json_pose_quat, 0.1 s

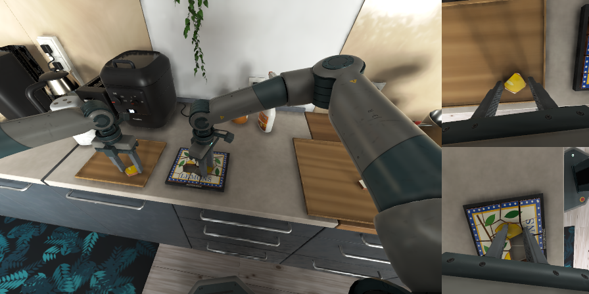R 546 4 32, 0 0 -100, -85 52 0, 37. L 582 306 28, 0 0 -100, -18 -98 0, 63. Base. Head -6 46. Camera 136 -7 583, 69 -7 -72, -10 -99 0
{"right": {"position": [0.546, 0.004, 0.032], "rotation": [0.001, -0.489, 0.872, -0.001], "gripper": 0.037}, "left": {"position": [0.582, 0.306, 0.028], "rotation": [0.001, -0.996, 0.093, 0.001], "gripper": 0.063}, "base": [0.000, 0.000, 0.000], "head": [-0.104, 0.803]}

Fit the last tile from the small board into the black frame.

{"right": {"gripper": 0.000}, "left": {"position": [0.583, 0.306, 0.028], "gripper": 0.023}, "head": [-0.101, 0.803]}
